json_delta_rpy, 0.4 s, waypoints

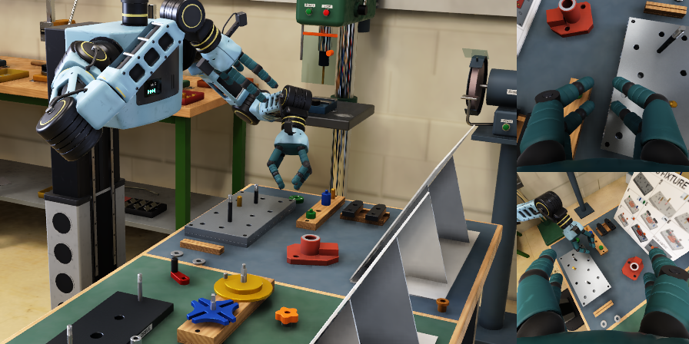R 417 -130 379, 35 67 -65, 83 -54 -11, 112, tips 19 -66 131, 19 66 131, -19 66 131, -19 -66 131. L 434 79 103, 17 -57 -80, -97 -22 -5, 22, tips 19 19 131, 19 -19 131, -19 -19 131, -19 19 131. Base. Camera 1067 -1564 655, -38 88 -29, 91 41 3

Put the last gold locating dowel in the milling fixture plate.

{"right": {"position": {"x": -0.4, "y": 0.0, "z": 0.2}, "rotation": {"roll": 0.0, "pitch": -0.1, "yaw": 0.0}}, "left": {"position": {"x": 60.2, "y": 107.8, "z": 0.2}, "rotation": {"roll": -3.1, "pitch": 0.7, "yaw": 26.1}, "grip": 0.19, "thumb": {"thumb_x": 0.0, "thumb_y": 0.1, "thumb_z": 0.0}, "index": {"index_x": 0.0, "index_y": 0.2, "index_z": 0.3}, "middle": {"middle_x": 0.0, "middle_y": -0.7, "middle_z": 0.1}, "ring": {"ring_x": 0.0, "ring_y": 0.7, "ring_z": 0.1}}}
